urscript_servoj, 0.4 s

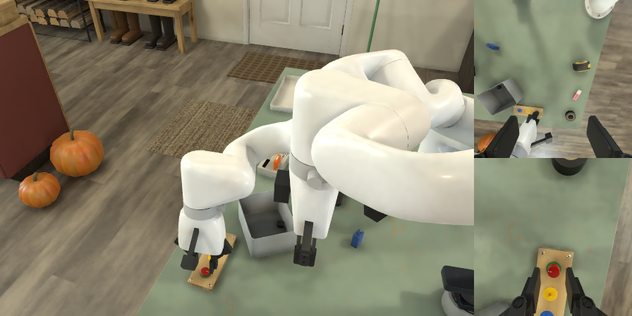R joints 58 48 -35 84 42 56 -81, 594 45 66, 0 18 -98, 100 0 0, 36. L joints 44 -23 -10 122 -4 81 -144, 367 138 333, 0 0 -100, 0 100 0, 89. Camera 369 558 841, 19 -74 -64, -97 -23 -3
servoj([1.0109, 0.8383, -0.6105, 1.4583, 0.7360, 0.9758, -1.4080]) # right
rq_move(152) # right
servoj([0.7708, -0.4030, -0.1691, 2.1287, -0.0671, 1.4112, -2.5159]) # left
rq_move(0) # left

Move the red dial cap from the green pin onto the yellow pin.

servoj([0.9957, 0.8734, -0.5861, 1.4519, 0.7509, 0.9425, -1.4185]) # right
